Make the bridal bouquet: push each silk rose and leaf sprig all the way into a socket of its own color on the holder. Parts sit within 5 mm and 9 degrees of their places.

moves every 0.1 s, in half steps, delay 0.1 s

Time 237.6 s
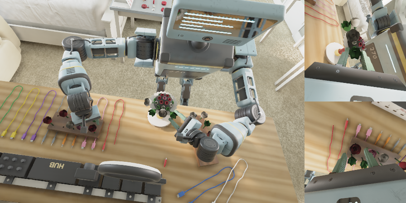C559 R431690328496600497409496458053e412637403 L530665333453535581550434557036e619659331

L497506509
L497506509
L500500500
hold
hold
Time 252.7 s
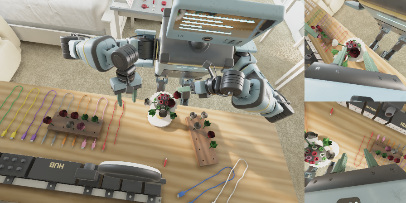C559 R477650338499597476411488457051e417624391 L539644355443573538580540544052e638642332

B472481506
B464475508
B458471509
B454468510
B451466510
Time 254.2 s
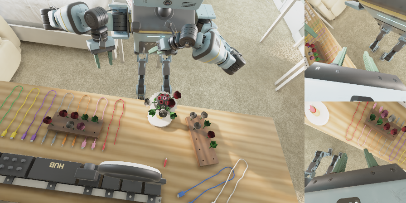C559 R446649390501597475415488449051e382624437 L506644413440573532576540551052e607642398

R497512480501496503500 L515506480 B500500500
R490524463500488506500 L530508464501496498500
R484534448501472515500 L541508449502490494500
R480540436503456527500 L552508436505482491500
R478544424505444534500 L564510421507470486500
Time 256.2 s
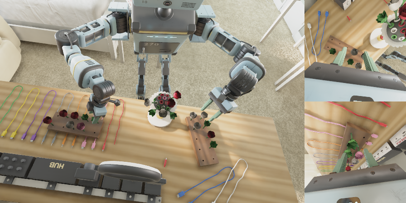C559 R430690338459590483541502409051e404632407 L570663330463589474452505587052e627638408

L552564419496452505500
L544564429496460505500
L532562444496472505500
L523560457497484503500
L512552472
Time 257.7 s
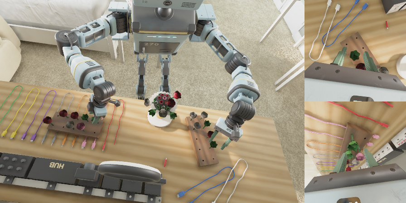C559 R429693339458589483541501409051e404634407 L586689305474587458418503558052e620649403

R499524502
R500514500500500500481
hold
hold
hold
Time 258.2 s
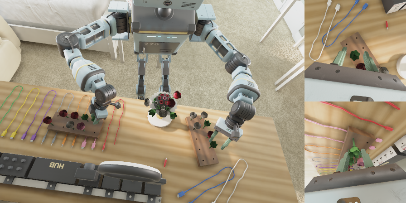C559 R429698339458589483541502409037e404636407 L586689305474587458418503558052e620649403

R500496500
R501478498500500500494
R501456498
R504434501 L500500500
R510422508500502500500
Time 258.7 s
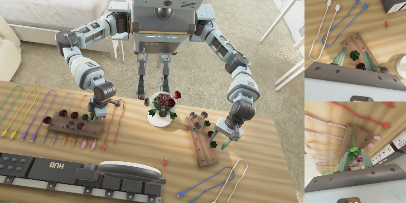C559 R429692339458589483541502409037e403634407 L586689305474587458418503558052e620649403

R531414526495508496500
R553418542489516490500e498458512
R572432555478530478500
R580448562470546466500
R585464566468556459500
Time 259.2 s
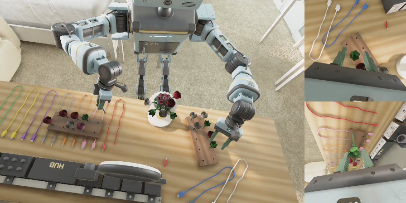C559 R443671349466591478524486404037e403625410 L586689305474587458418503558052e619648403

R589472567469558455500
R591478568472558454500
R591482566475558451500e499490504
R593488567480556448500e504488499
R593490567482556447500e513492492
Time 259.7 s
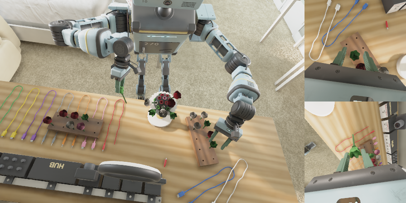C559 R467664367488592464462462416037e401623412 L586689305474587458418503558052e619648403

R594494565487556447500e518494485
R596496563490554444500e528492480
R595498561494550445500e538490475
R590500557498544453500
R582504544499528468500
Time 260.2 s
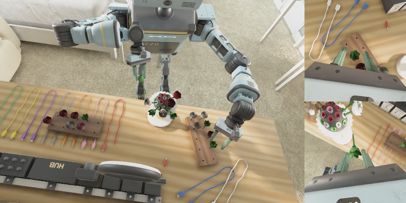C559 R492663383512588453414486452037e407620408 L586689305474587458418503558052e619649403

R570508531500514481500
R555512513501506492500
R539512499
R521508495
hold
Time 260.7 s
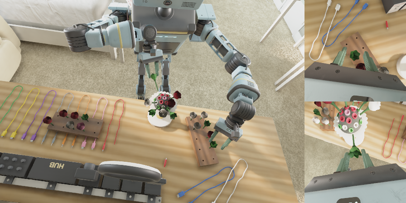C559 R507665388517586451408496461037e422619399 L586689305474587458418503558052e619649403

hold
hold
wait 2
R501500496499500497500
R503500491497500497500
R506500489496498499500
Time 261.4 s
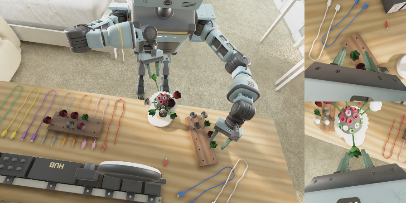C559 R508665387517585451408496461037e423619399 L586689305474587458418503558052e619648403

R506502489498498499500e504496501
R505504491
R503504491
R503506491498500499500
R503506491
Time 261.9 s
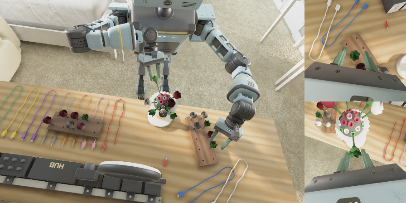C559 R509666385519584449408497461037e423620399 L586689305474587458418503558052e619649403

R503506491
R503506491
R505506491
R505506491
R503506491
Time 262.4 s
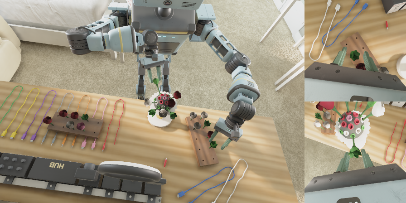C559 R510667382519584449408496461037e424621398 L586689305474587458418503558052e619649403

R503506491498500499500
R503504491
R503504491
R503506491
R503506491
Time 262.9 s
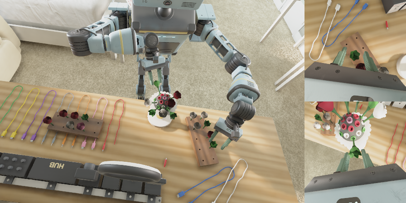C559 R511669379519583448408496461037e424622397 L586689305474587458418503558052e619649403

R503506491
R500500500
hold
hold
hold
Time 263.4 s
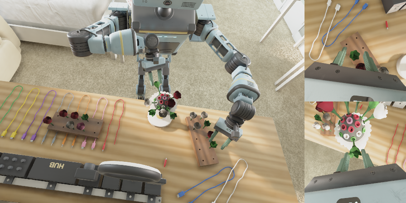C559 R511669379519583448408496461037e424623397 L586689305474587458418503558052e619649403

hold
hold
L499518504497500501500
L497536509496500501500
L500542506
L500534500
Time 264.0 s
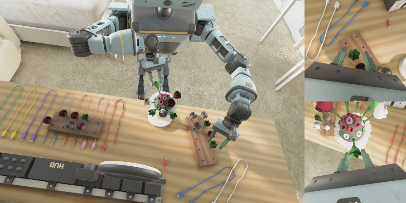C559 R511669379519583448408496461037e424623397 L585694306474586456418504557052e622651404

L500524500
R500500500500500500518 L500514500498500499480
hold
hold
hold
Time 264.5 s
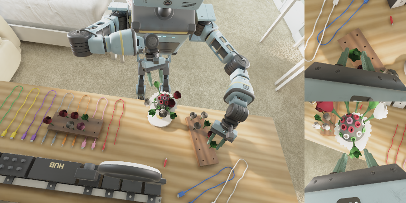C559 R511669379519583448408496461055e424623397 L586698306474586455418505557037e622654405

R499498504 L500496500
R492490518 L499480502500500500494
R479480535 L497460501
R454474535503504499500 L496440505
R429476522506508496497 L493424508
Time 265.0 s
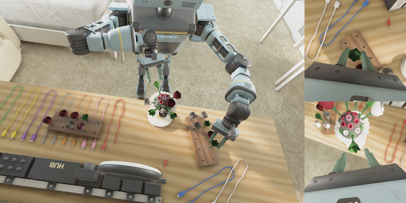C559 R508666384519583448408497461055e423621398 L585692307474586455418505557037e622652405

R405486494513518494500e406512552 L489412519500506500500e511458504
R392498469520528492500e400522562 L481404531497514501500e521454514
R389504453525534490500 L475408548489532500500
R391508447525538490500 L467420565481550500500
R393512443524540492500 L462436578475560500500
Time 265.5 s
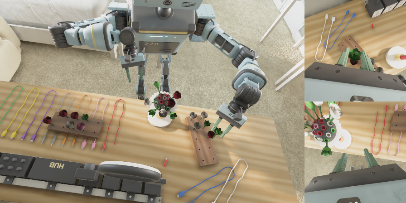C559 R481664378515590458402509483052e400626412 L580668315466583455429509570037e627642408

R394514440524540493500 L459450587472564501500
R395516438523540495500e472514531 L455462592468564501500
R395516438522540497500e482508521 L452472595464562500500
R397516436520542498500e490510511 L451482597460560501500
R397520436519542500500e498508499 L451488597457558502500e545526554
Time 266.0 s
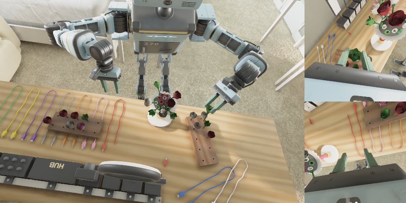C559 R452668362508596475404514523052e389632423 L569656340442570458477535591037e642646420

R398522435519542500500e505508491 L451494597454556503500
R399524433518542502500e512504483 L449496599452554504500
R400528433520542505500e523502470 L447504598449550506500
R402528434517542506500 L448506594447546507500
R408534436514538507500 L447512590451540506500
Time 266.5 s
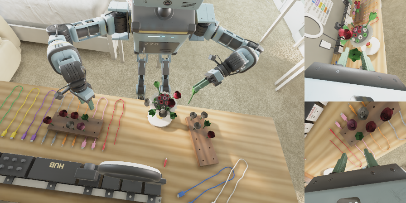C559 R424675345501600492421506561052e391634420 L555655366421550465516572567037e652653434

R412536442513534507500 L448514581459532507500
R427540449509524505500 L450516565473520505500
R442540459504514506500 L454518547487510502500
R461542472 L460522524496504501500
R477538481499502504500 L469520504
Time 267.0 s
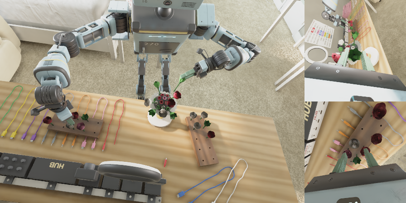C559 R404685333496600502437496578052e401636409 L542660383413538470524588541037e654659439

R491524490 L484512498
hold
L500500500
hold
hold
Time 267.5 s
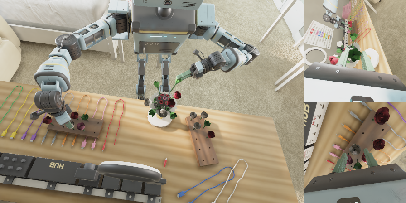C559 R402689331495600501437496578052e403639407 L539662383413538470524588541037e652661437

L499502496
R500500500 L499504491501500498500
L500506489e496494492
L497506490
L494506492
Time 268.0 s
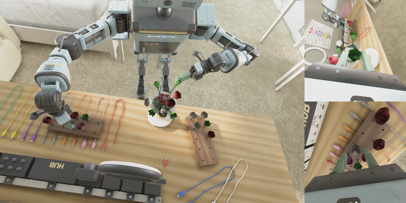C559 R402689331495600501437496578052e403639407 L539663381413539470525588541037e652661436

L494506494500498500500
L494506492
L494506492
L494506492499500502500
L494506492
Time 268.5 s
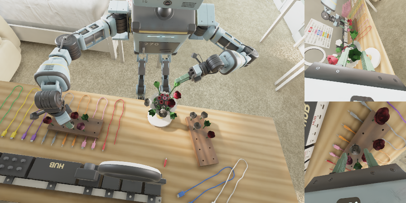C559 R402689331495600501437496578052e403639407 L537665379413539469525588541037e650662434

L494506494
L494506494498500499500
L494506492
L494506492
L494504492
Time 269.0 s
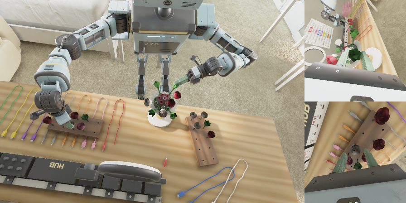C559 R402689331495600501437496578052e403639407 L535666377413538469524588540037e649663432

L494504492
L494506492
L494506494
L500500500
hold
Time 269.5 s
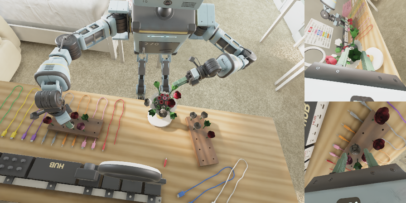C559 R402689331495600501437496578052e403639407 L534667376413538469524588540037e647664430

hold
hold
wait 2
R502520501
R501538503499500497500
R499542502
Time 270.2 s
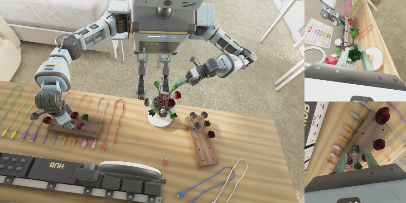C559 R402691331495600501437496578052e402639407 L534667376413538469524588540037e647664431

R500534500
R500524500
R498512499500500500480 L500500500500500500517
hold
R500502500
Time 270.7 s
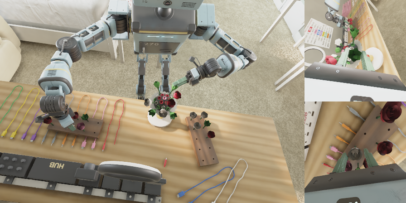C559 R402699331496600500437497578045e402643408 L534667376413538469524588540039e647664431

hold
R500498500 L501498503
R502480501500500500495 L512492515
R502456501 L524484521502500501500
R506432502 L540490508514496496500
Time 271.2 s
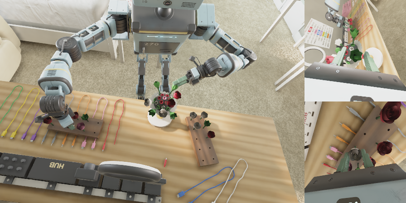C559 R402697331496600500437497578036e401642408 L535666377413538469524588540054e648664432

R511418504 L551502482530490493497
R524406510499496497500 L550514460544482488500
R540400520496490494500 L543524449554476485500
R558404533489480488500 L537528447557472484500
R575416541484470480500 L537530447555470481500e478476460
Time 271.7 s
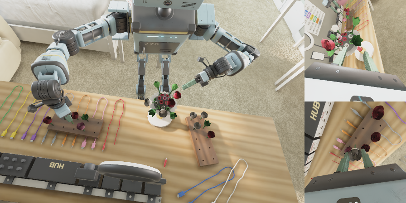C559 R407675334498600498434500576036e400633410 L547668371420554473523569568051e650659432

R587430547479462476500 L537530447552466480500e473472457
R598444553475460474500e458498549 L536532447550464479500e467476455
R605458558473460476500e460504547 L533536448548462479500e465478456
R609466559472460477500e466510543 L532538450544460477500
R611478558469462479500e473514535 L531542454538462477500
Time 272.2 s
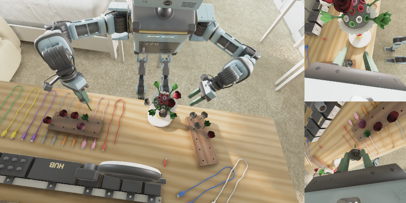C559 R431657346521596480416528547036e389631423 L557676357439577483505524597051e642653421

R611482558467462480500e475514534 L527544459528468480500
R613488559464462481500 L519542471517480489500
R613492559464464483500 L512538483506492496500
R614498557461466484500 L506524494
R614502555461468484500
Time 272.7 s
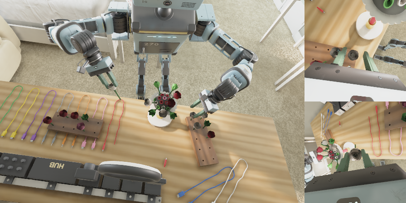C559 R461652362545581463413550504036e383635431 L563687348454588490483502599051e635652414

R608508548464474487500
R600510541469478491500e512502479
R589514531479486493500
R574518519489492496500
R557522507
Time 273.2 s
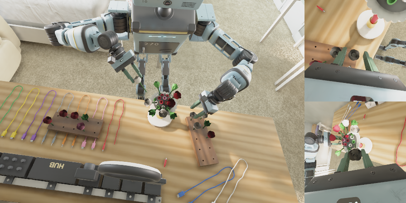C559 R489654373560563452421553471036e386637426 L563688348454588490483503599051e635652414

R540518499
R520510497
R505504498
R500502500
hold
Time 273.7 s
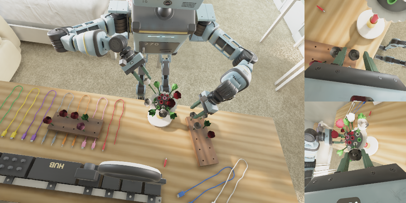C559 R498658374561562452421553468036e391638419 L563688348454588490483503599051e636653414

hold
R503502499
R506506496501500498500
R506508494
R506508494
R506506494
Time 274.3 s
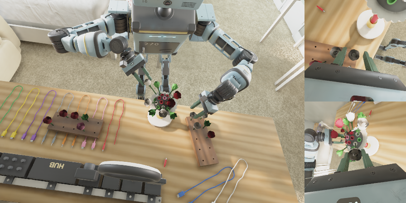C559 R499659373562562452422554469036e392639418 L563688348454588490483503599051e636653414

R506506494498500499500
R506508494
R508508494
R508506494
R506506496
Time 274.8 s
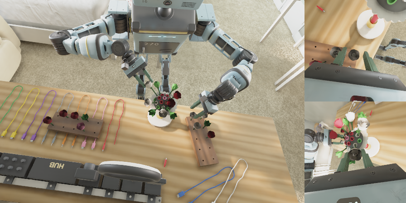C559 R501661371562561451422554468036e393640416 L563688348454588490483503599051e636653414

R506508496
R506508494499500497500
R506506494
R506506496
R508508496e504496495
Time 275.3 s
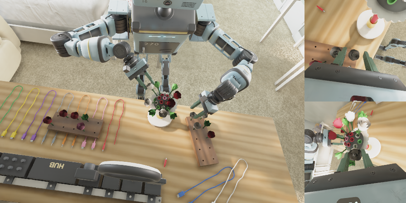C559 R503663370563561451422554468036e394641415 L563688348454588490483503599051e636653414

R508508494
R508506494
R506506494
R500500500
hold
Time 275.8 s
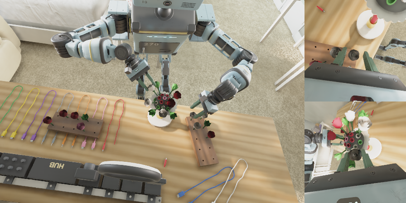C559 R504664369563561451422554468036e396641413 L563688348454588489483503599051e635653414

hold
hold
hold
hold
L502520501
L504538501503500499500
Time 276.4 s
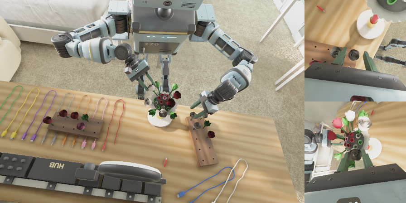C559 R504664369563561451422554468036e395641414 L563689348454588489483503599051e636653414

L504542499
L501534498
L500524500
R500500500500500500518 L500512500500500500481
hold
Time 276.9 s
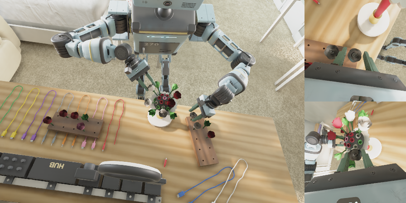C559 R504664369563561451422554468036e395641414 L564698348454588491483502599051e635657415

hold
L500500500
R497498501 L500498500
R486488510 L500482500500500500494
R471478517 L497460501
R450482510504502501500 L495440502
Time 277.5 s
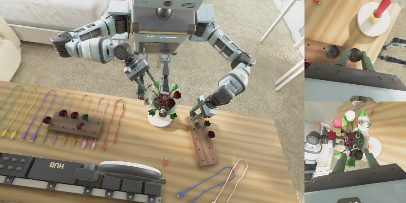C559 R503663370563561451422554468054e394641415 L564697348454588491483502599037e635657415

R428494494514506503497 L494426504e498464493
R411508475528514505500 L491412507498504499500e496458492
R400518465539522509500 L485402514492510499500e498456495
R396524459547530512500 L478398522476526496500e499458497
R396528459550534513500 L472402532462542493500e505462504
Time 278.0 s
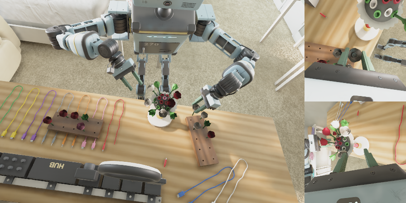C559 R483663367556571458418556486051e386639426 L561675350454588489487505599037e635647413

R396530457547536517500 L461410546456550491500e506464506
R394532457546536520500 L450424557455552489500
R394534457543538522500 L442442569455552484500
R395536455540542525500 L435460577455552484500
R397538455537544528500 L432478580455550482500
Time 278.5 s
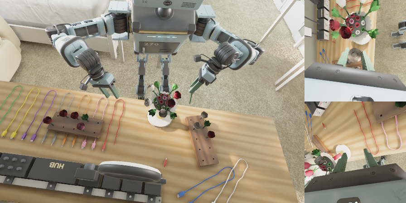C559 R454671356533592480415539536051e387638424 L550653363455586475532542585037e635638414

R399540456534544529500e531488460 L432492578456548480500e483476488
R404540458531540528500e537488460 L434504572460544480500
R412538461524536528500 L438514563468536482500
R427540466515526522500 L445524549481524489500
R442540473507516515500 L453528532489512494500
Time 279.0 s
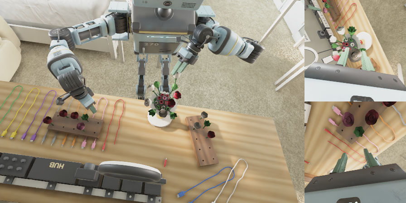C559 R427681346507600503431503573051e395636415 L532651383456581461569558543037e629633410

R460540482504508508500 L467530510
R476536490 L479526493
R489520494499500502500 L491516488
hold
R500500500
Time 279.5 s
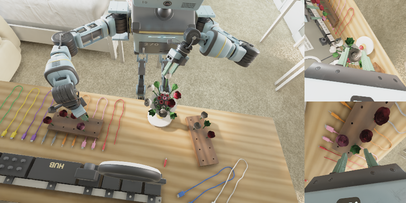C559 R418690341501600507437495577051e397639412 L524658386457580460573558537037e623634405

hold
hold
L499502496
L499502491498500499500
L497504490
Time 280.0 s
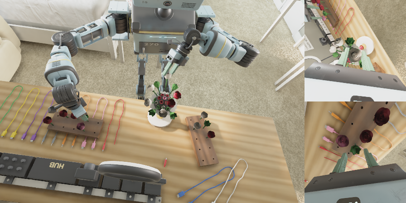C559 R418690341501600506437495577051e397639412 L524658386456580459573558537037e623635405

L499506491
L499508491500498500500
L500508489
L499508491
L499508491498500499500
